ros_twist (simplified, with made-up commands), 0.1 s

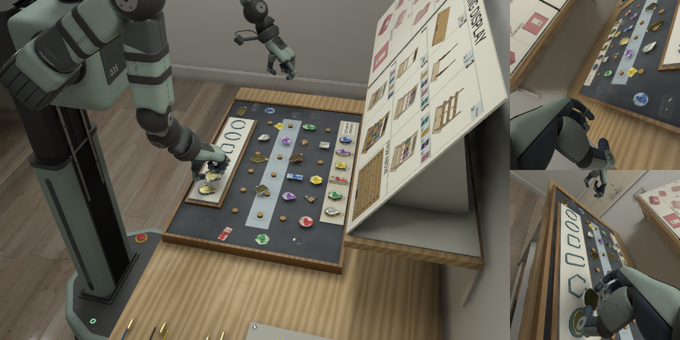R 369 -105 57, 0 -1 -100, 72 69 0, 17, tips 14 19 91, 14 59 91, 5 38 54, -9 35 49. L 439 330 84, 0 2 -100, -92 38 1, 23, tips 13 -15 90, 13 -64 91, 5 -37 63, -8 -34 56. Base. Camera 705 -895 805, -21 73 -65, 97 26 -3

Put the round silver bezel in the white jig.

right_twist: {linear: {x: -0.011, y: 0.200, z: -0.001}, angular: {x: 0.00, y: 0.00, z: 1.36}}
right_gripper: {position: 0.002}
right_thumb: {thumb_x: 0.000, thumb_y: 0.000, thumb_z: 0.000}
right_index: {index_x: 0.000, index_y: 0.000, index_z: 0.000}
right_middle: {middle_x: 0.000, middle_y: 0.000, middle_z: 0.000}
right_ring: {ring_x: 0.000, ring_y: 0.000, ring_z: 0.000}
left_twist: {linear: {x: 0.000, y: 0.000, z: 0.000}, angular: {x: 0.00, y: 0.00, z: 0.00}}
left_gripper: {position: 0.023}
left_thumb: {thumb_x: 0.000, thumb_y: 0.000, thumb_z: 0.000}
left_index: {index_x: 0.000, index_y: 0.000, index_z: 0.000}
left_middle: {middle_x: 0.000, middle_y: 0.000, middle_z: 0.000}
left_ring: {ring_x: 0.000, ring_y: 0.000, ring_z: 0.000}
cmd_vel: {linear: {x: 0.000, y: 0.000}, angular: {z: 0.00}}
